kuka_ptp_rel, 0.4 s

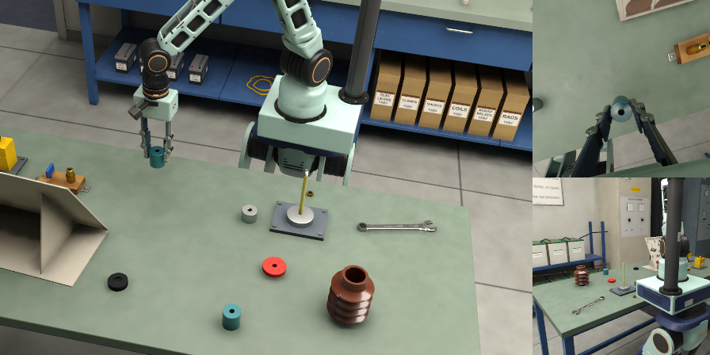R joints 29 21 -22 115 11 45 -57, 318 -318 120, 0 -1 -100, 0 -100 1, 40. Torso joints 370. Base. Camera 1607 215 1205, -76 -14 -64, -24 97 8

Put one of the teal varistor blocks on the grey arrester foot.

PTP_REL {A1 -10.92, A2 -10.74, A3 1.19, A4 8.46, A5 -5.80, A6 1.12, A7 15.26}
GRIP(27.1)
